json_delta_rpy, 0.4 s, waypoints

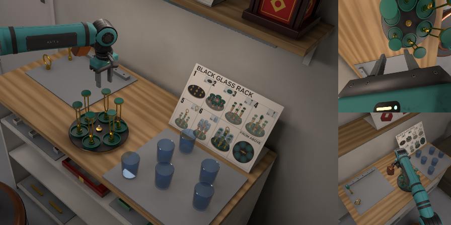R 579 -402 202, 0 0 -100, -96 27 0, 50. Base. Camera -449 -1083 1064, 73 27 -63, 42 -90 11

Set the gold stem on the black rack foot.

{"arm": {"position": {"x": 99.5, "y": 135.4, "z": 13.4}, "rotation": {"roll": 0.0, "pitch": -0.4, "yaw": 13.2}}, "base": {"forward": 0.0, "left": -0.1, "turn_left": 0.0}}
